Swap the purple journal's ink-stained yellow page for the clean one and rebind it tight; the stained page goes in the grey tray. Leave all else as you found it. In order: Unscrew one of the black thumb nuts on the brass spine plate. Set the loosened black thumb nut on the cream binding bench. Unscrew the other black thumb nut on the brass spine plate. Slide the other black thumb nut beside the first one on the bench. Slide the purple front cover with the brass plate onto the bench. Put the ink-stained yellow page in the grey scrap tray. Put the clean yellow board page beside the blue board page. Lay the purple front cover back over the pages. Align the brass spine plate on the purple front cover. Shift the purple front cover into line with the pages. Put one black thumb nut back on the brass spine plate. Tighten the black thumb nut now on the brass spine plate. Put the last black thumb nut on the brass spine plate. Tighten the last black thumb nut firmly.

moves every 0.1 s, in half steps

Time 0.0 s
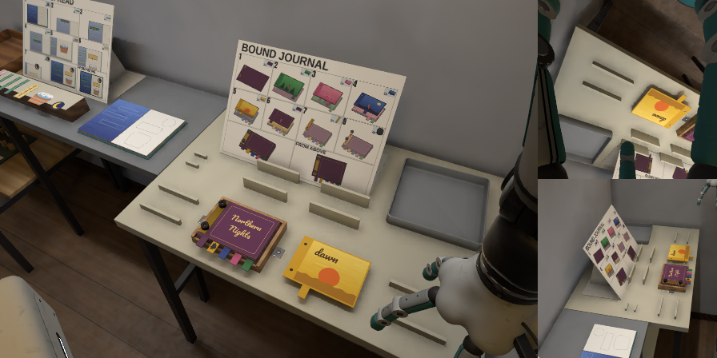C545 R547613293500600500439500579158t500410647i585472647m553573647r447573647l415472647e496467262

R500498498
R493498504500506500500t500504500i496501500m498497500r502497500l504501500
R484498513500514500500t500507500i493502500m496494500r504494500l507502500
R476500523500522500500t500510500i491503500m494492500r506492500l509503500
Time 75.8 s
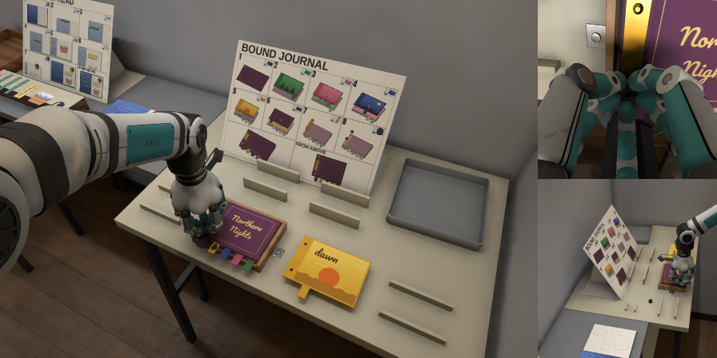C545 R456660376500600500532500405014t500485646i514496646m508513646r491511646l487495646e435547290

R500498498500396500500t500503498i494501497m497494496r503497497l504503497
R500498498500396500500t500504498i493501497m497493496r504496497l505503497
R500496498500396500500t500505497i492501496m496492495r505495496l506504496
R500496498500396500500
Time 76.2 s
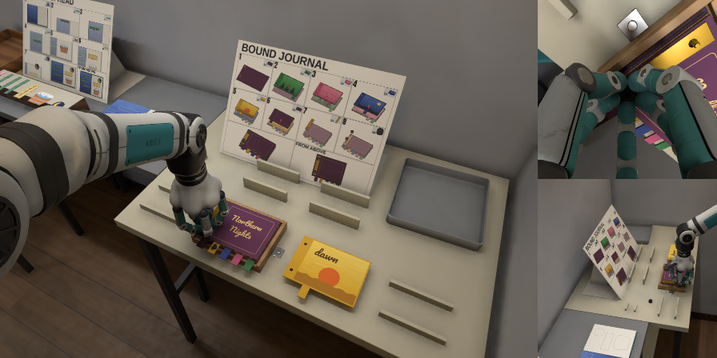C545 R456660376500600500589500455013t500486645i514495646m508513646r491511645l486495645e435547290

R500498498500396500500
R500498498500396500500
R499496496500396500500l506504497
R499496496500396500500
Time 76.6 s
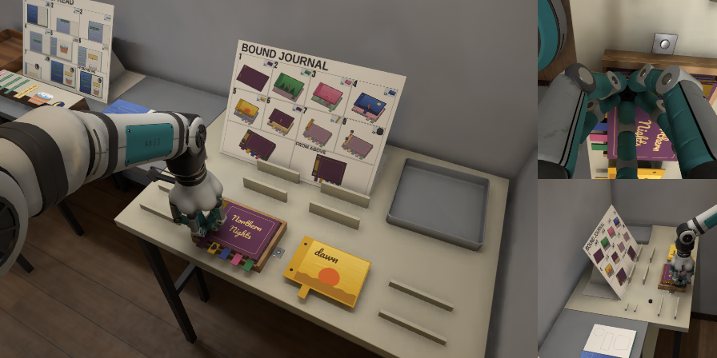C545 R456660376501600500595499531013t500486645i514495646m508512646r491511645l486495645e434546289

R500496498500396500500
R500496498500396500500
R500498498498396500500
R502498498498396500500
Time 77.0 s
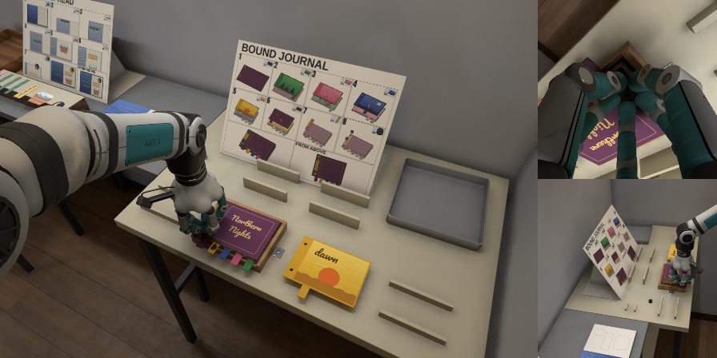C545 R456660376500600500546500589013t500485645i514495646m508512646r491511645l486495646e434547290

R500498498500396500500
R500496498500396500500
R500496498500396500500
R500498498500396500500i492500496m497492496r505496497
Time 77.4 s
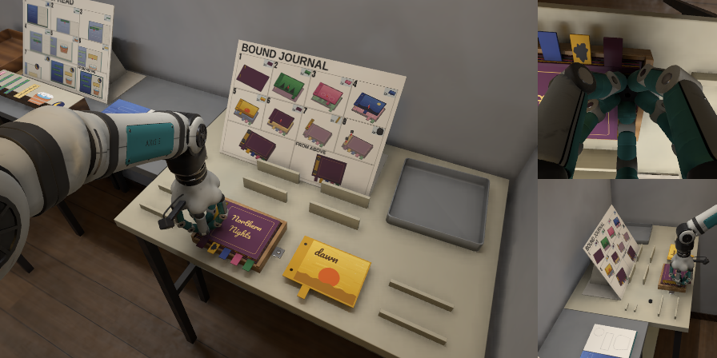C545 R456660376500600500470500596013t500485645i514495646m508512646r491511645l486495646e435547290

R499498496500396500500
R499498496500396500500
R499498496500396500500
R500498498500396500500
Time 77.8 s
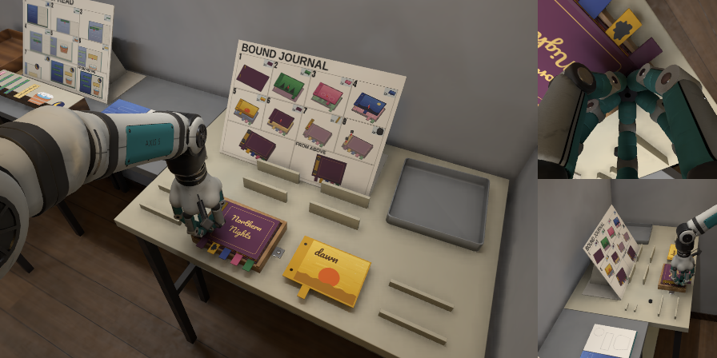C545 R456660376500600500412500547013t500485645i513494646m509512646r492512645l486496646e435547290

R500498498500396500500
R500498498500396500500
R501498496500396500500
R501498496500396500500
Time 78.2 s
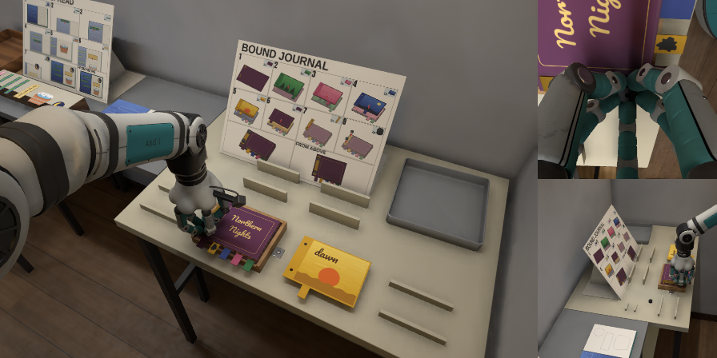C545 R456660376500600500404500471013t500485645i513494646m509512646r492512645l486496646e435547290

R500498498500396500500
R500498498500396500500
R500498498500398500500
R500498498500428500500i493502496r503495497
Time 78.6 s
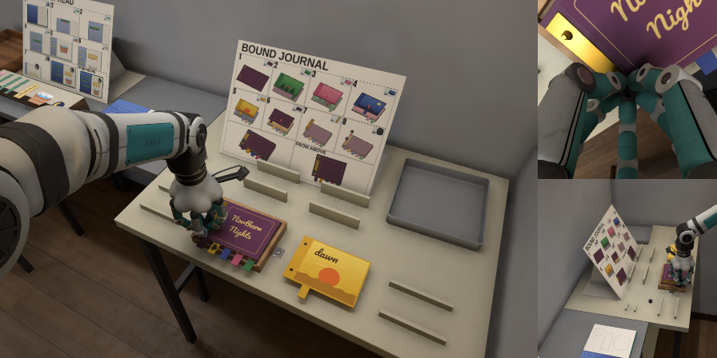C545 R456660376500600499449500414013t500485645i514494646m509512646r492512645l487496646e435547290

R500498498500468500500
Rt500504498i494502497m496493496l505502497
Rt500503499i495501498m497494497r502497499l503502498
Ri496501498m498495497r502498499
R502496498t500501499i498500499m499498499r501499499l501501499
Rt500500499i500500499m500499500r500500499l501500500
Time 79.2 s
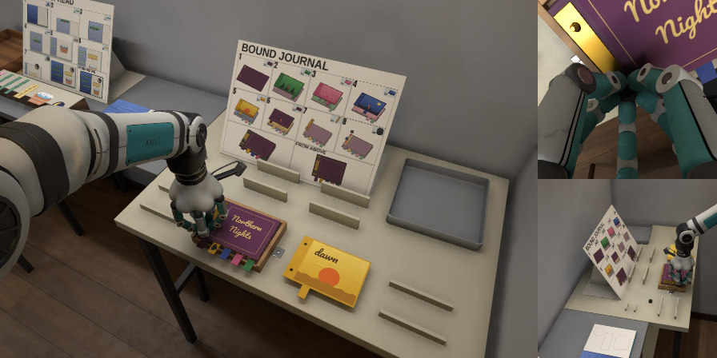C545 R456660376500600499455500411015t500485646i514495646m509513646r491512646l486496646e435547290

R500496498502530500500i501500500m501500500l499500500
R499496496502572500500t500499500m501500500r500501500
R499496496500596500500t500499500i501500500m501501500r499501500l499500500
R500498498500602500500t500498500i502499500m501502500l498499500
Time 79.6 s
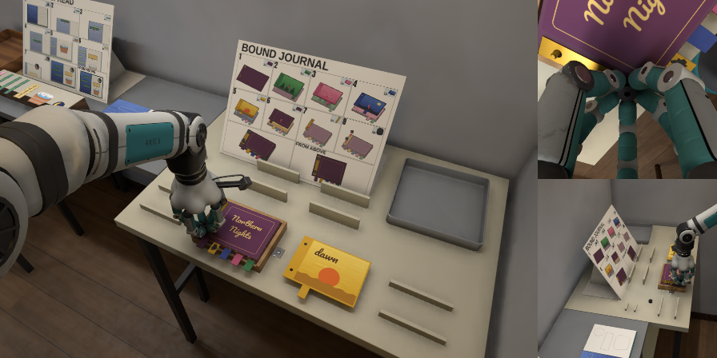C545 R456660376500600500416500446017t500483645i516494646m511513647r490513646l484496646e435546289

R500498498500604500500t500497500i504499500m502503500r498502500l497498500
R499498496500604500500i503499500
R500498498500604500500t500497500i503499500m501503500r498503500l497499500
R500498498500604500500t500498501m501502500r498502501l497499501
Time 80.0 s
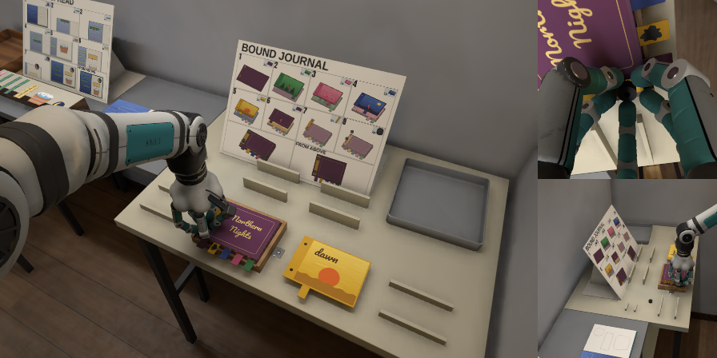C545 R456660376500600500402500521024t500480646i519493646m512516646r488516646l481494646e435547290

R500498498500604500500t500498501r498502501
R499498496500604500500i501500501
R500498498500604500500m500501500
R500498498500604500500r500501500
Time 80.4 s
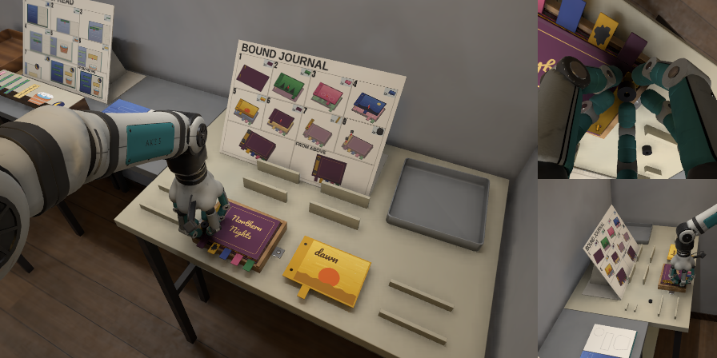C545 R456660376500600500445500584027t500479646i520493647m513517646r487517646l480494647e435547290

R500498498500604500500
R499496496500604500500
R502496498500604500500
R502498498500604500500
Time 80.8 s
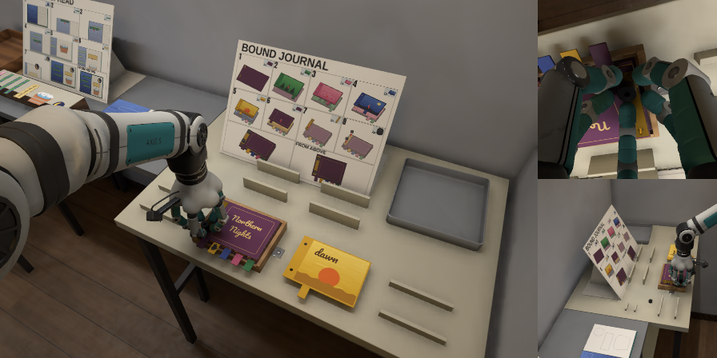C545 R456660376500600500520500598027t500479646i520493647m513518646r487518646l480494647e435547290

R500498498500604500500
R499498496500604498500
R499498496500604498500
R500498498502604500500
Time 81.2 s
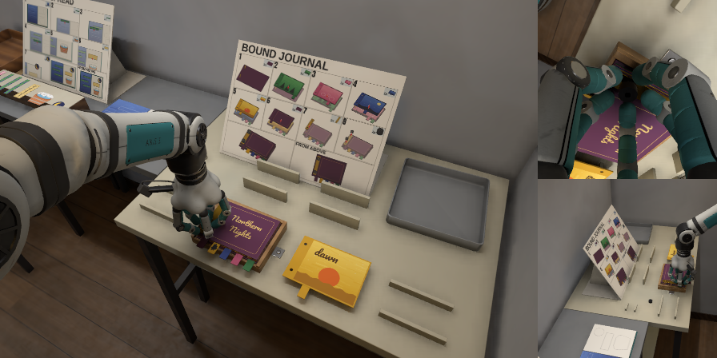C545 R456660376500600499583500555027t500479646i520493647m513518646r487518646l480494647e435547290

R500498498502604500500t500501500i498501500m499499500r501499500l502501500
R500496498500604500500t500505500i495502500m497496500r503496500l505502500
R500498498500604500500i494502500
R500498498500604500500t500505500i494502500m497496500r503496500l505502500
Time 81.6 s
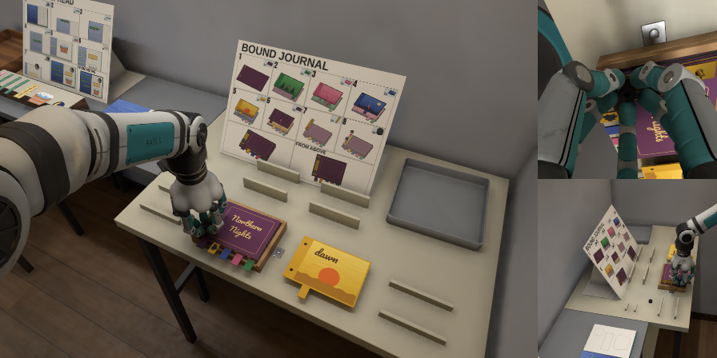C545 R456660376500600500598500480019t500483647i516494647m510515647r490515647l484495647e435547290

R499498496502604500500t500505500i495502499m497496500r503496500l505501500
R499500496502584500500t500504500m497496500r503496500
R499500496500544500500t500502499i496502498m498497498r502497498l504501498
R500500498500494500500t500505497i491504495m495493495r504493495l508502495
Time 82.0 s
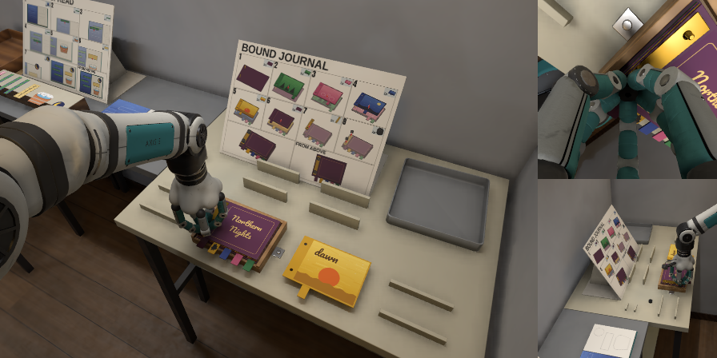C545 R456660376500600500578500438015t500485647i514495647m509513647r492513647l486496647e435546289

R500498498500442500500t500506496i489504494m494492494l509502494
R500498498500408500500m495493495
R500496498500396500500t500505497i490502495l508504495
R500496498500396500500i491502495m497492495r505495496
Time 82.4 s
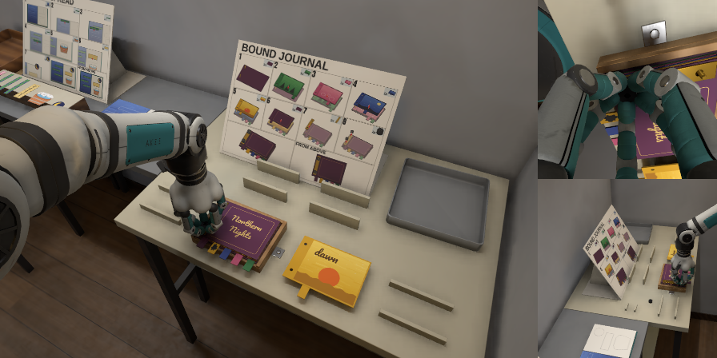C545 R456660376500600500600500500013t500486646i513496647m508513646r491512646l486495646e435547290

R500496498500396500500l508505495
R502496498500396500500
R502494498500396500500
R499496496500396500500
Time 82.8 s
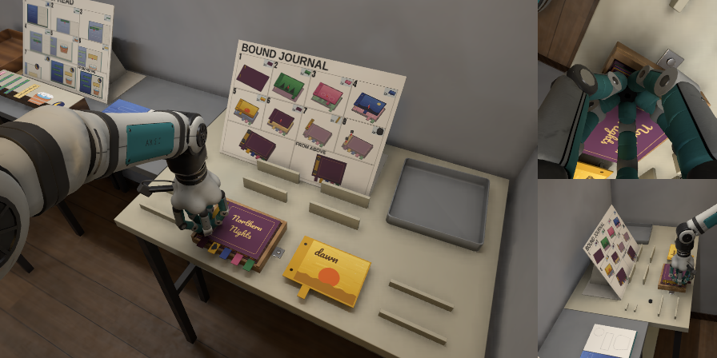C545 R456660376500600500571500570013t500486646i513496647m509513646r491512646l486496646e435547290

R499496496500396500500
R500496498500396500500
R500496498500396500500
R500498498500396500500i490501495r505494496l507505496
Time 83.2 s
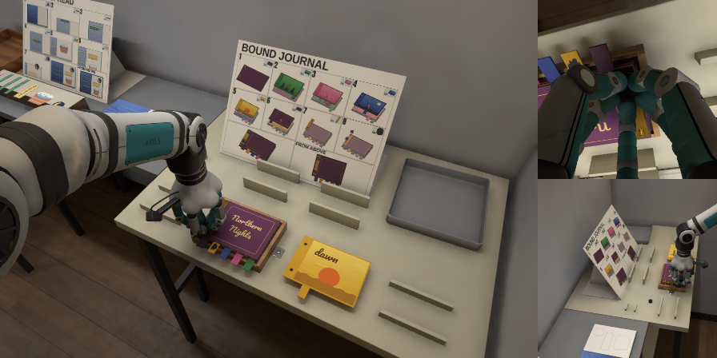C545 R456660376500600500502500600014t500486646i513496647m509513646r491512646l486496646e435546289

R500496498500396500500
R500496498500396500500
R500496498500396500500
R499498496500396500500
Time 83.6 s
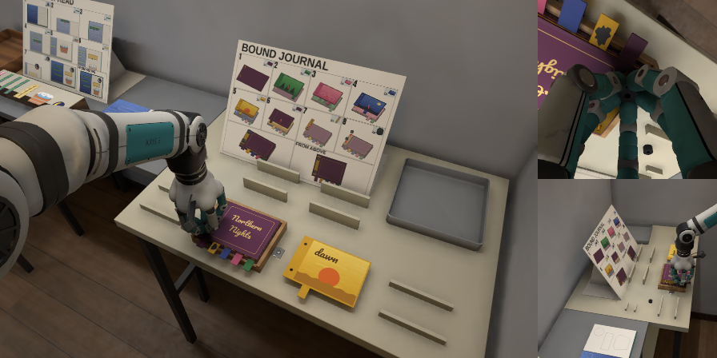C545 R456659376500600500431500572014t500486646i512494647m509512646r492513646l486497646e435547290

R499498496500396500500i491503495m496493496l508502496
R500498498500396500500
R500498498500396500500
R499498496500396500500
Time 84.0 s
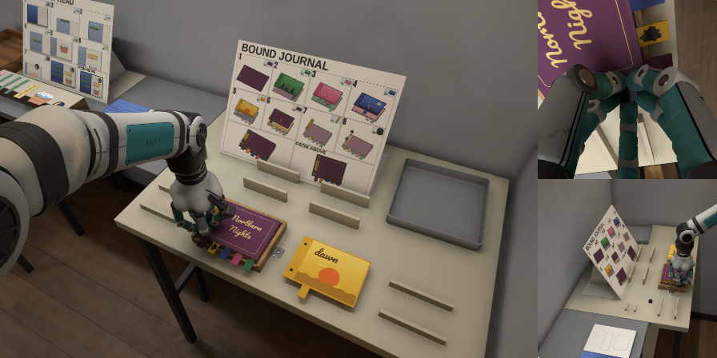C545 R456660376500600500400500502014t500486646i513494647m509512646r492513646l486497646e435547290

R499496496500396500500
R500496498500396500500i492504495m495494496r503493496
R500496498500396500500
R499496496500396500500
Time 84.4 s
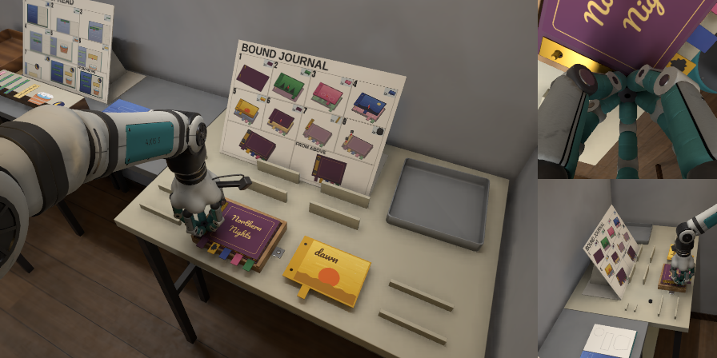C545 R456659376500600500427500431013t500486646i513495646m509512646r492512646l486496646e435547290

R499494496500406500500
R500490498500444500500
R500486498
hold
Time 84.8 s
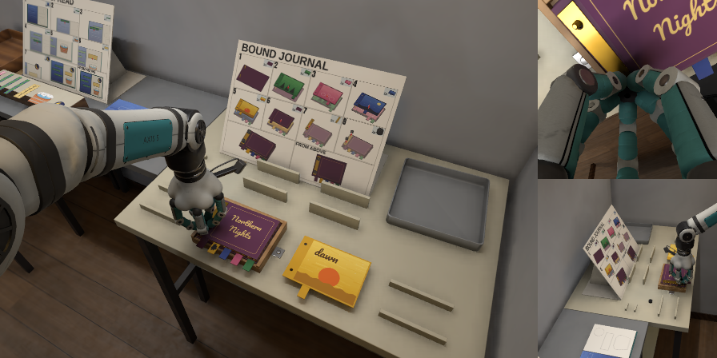C545 R456658376500600500455500411013t500486646i513495646m509512646r492512646l486496646e434546289

hold
hold
R501496504500510500500
R500494510500522500500
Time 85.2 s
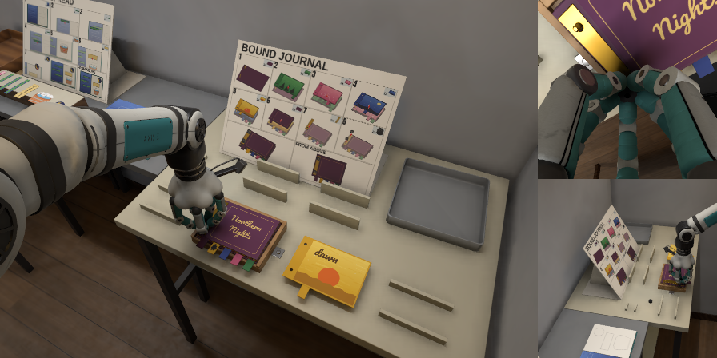C545 R456657377500600499450500413013t500486646i513495646m509512646r492512646l486496646e434546289

R498492521502538500500i491504495r503493497l508501496
R498492531502554500500
R498492543500574502500
R498494553500590502500
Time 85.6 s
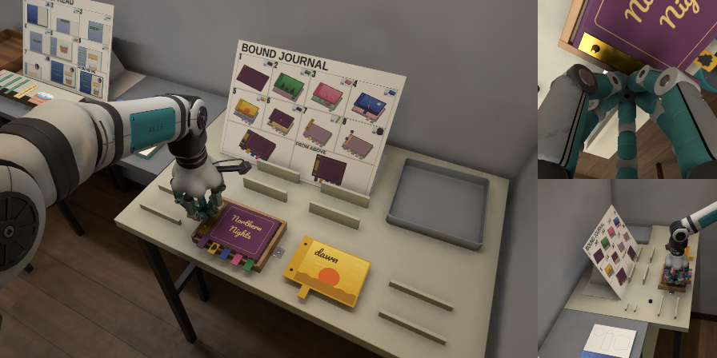C545 R456656385500600500417499445013t500486646i513496646m508513646r491512646l486495647e435550293

R499496559500598500500t500506497m497493497r504494496l508503496
R497500560500600500500
R497504556502600500500
R498506553502600500500
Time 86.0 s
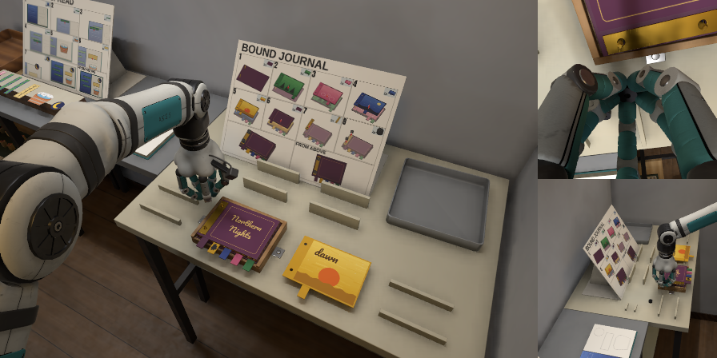C545 R455657398500600500401500516014t500486646i513496646m509513646r491512646l486495647e435561302

R500510551500602500500
R499516545500602500500i491503495m496493496l507504496
R497520537502602500500
R498522531502602500500
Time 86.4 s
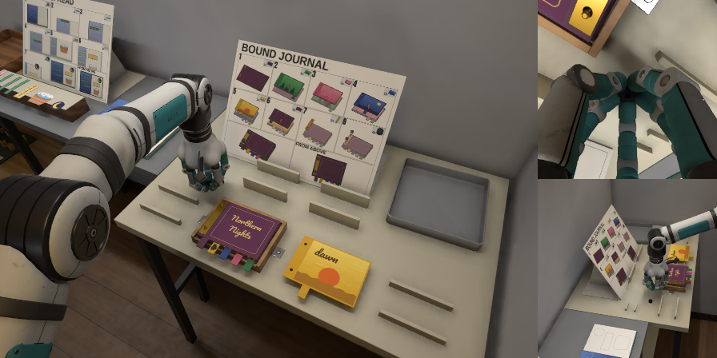C545 R455661408500600500440500580014t500486646i513496646m509513646r491512646l486496647e436574309

R498522521500592500500
R500522510500576500500
R499518504502556500500
R500514500502536500500
